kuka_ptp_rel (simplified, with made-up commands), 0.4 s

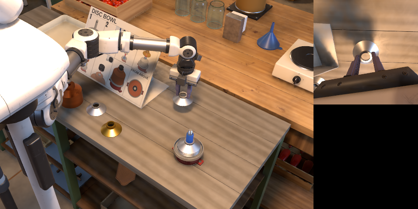R joints -29 86 94 83 94 86 112, 813 -118 88, 0 1 -100, 25 -97 -1, 34. Torso joints 686. Base. Camera -151 -725 1087, 58 44 -68, 62 -79 1

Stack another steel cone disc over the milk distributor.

PTP_REL {A1 1.15, A2 3.18, A3 -2.63, A4 11.76, A5 -2.80, A6 3.03, A7 -12.68}
GRIP(22.0)
